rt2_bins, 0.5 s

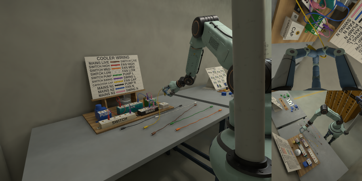R 623 -234 955, 86 10 -50, 49 5 87, 0, tips 0 -8 130, 8 1 135, -8 1 134. Base. Camera -175 567 1227, 82 -53 -22, -55 -83 -6

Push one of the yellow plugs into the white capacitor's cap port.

0 146 129 84 126 127 126 245 128 128 128 128 128 128 128 128 128 128 128 128
